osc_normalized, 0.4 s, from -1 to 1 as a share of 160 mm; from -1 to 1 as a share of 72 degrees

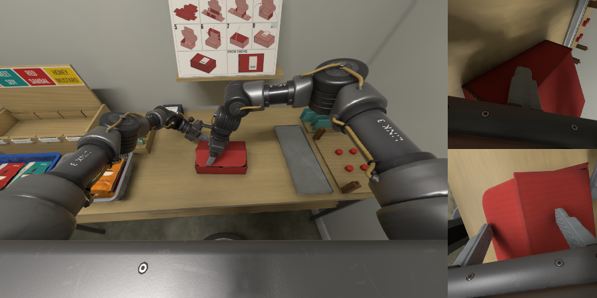R 488 58 1003, 0 34 -94, 100 -1 -1, 90. L 630 78 908, -17 -81 -56, -12 -55 83, 0. Base. Head 0 54. Camera 123 -1 1533, 59 0 -81, 0 -100 0

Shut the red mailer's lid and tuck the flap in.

[0.046, -0.004, -0.107, -0.003, -0.171, 0.000, -0.40, 0.000, 0.000, 0.000, 0.000, 0.000, 0.000, 1.00, 0.000, 0.000, 0.000, 0.000, 0.000]
